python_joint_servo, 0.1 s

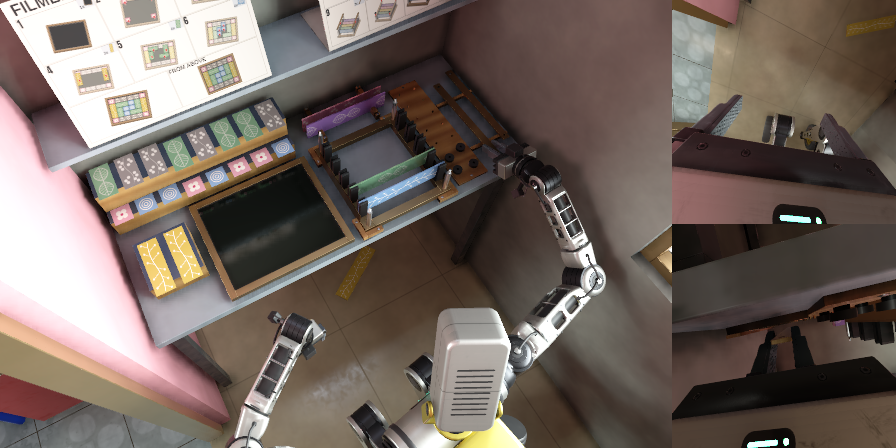R joints 89 89 -55 86 -97 58 4, 498 -585 853, 91 -13 -40, 15 99 0, 21. L joints 110 44 -91 108 108 -98 65, 403 167 680, 0 0 -100, 0 -100 0, 110. Torso joints 12. Base. Camera 82 287 2049, 37 -28 -89, -62 -79 -1
right.servo_j([1.557, 1.555, -0.965, 1.497, -1.702, 1.006, 0.077])
right.gripper.move(0.021)
left.servo_j([1.921, 0.773, -1.591, 1.880, 1.879, -1.706, 1.127])
left.gripper.move(0.110)
torso.move(0.012)
base.move(0.000, 0.000, 0.000)

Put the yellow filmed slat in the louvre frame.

right.servo_j([1.629, 1.509, -0.884, 1.480, -1.720, 1.136, 0.064])
right.gripper.move(0.000)
